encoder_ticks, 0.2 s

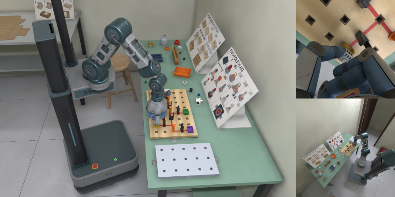R joints 95 -46 26 118 0 36 61, 274 -422 57, 0 0 -100, -34 -94 0, 15, tips 0 -16 157, -15 0 129, 0 17 159, 23 0 97. Torso joints 580. Base. Camera -128 -1264 1042, 29 69 -66, 92 -38 1
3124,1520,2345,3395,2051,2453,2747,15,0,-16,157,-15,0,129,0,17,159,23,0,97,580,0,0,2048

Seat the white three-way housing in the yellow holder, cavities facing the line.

3123,1521,2352,3396,2051,2445,2746,0,0,-13,156,-17,0,127,0,11,156,23,0,99,580,0,0,2048
